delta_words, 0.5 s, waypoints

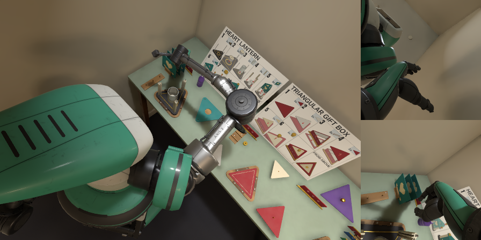R 67 770 638, 9 100 4, 10 -5 99, 10, tips 15 29 124, 15 65 125, 6 44 74, -10 40 66, -21 39 59. L -417 705 348, -52 -54 67, -60 78 17, 96, tips 15 12 123, 21 -106 124, 4 -106 125, -13 -107 122, -28 -104 102. Base. Camera 945, 9 92 39, 99 -10 0

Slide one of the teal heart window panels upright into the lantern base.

R left 26 down 10 away 46 tipaway 4 cw 30 tipleft 9 open 2t500499500i500501500m500500500r500500500l500500500 L right 0t500500500 B500500500
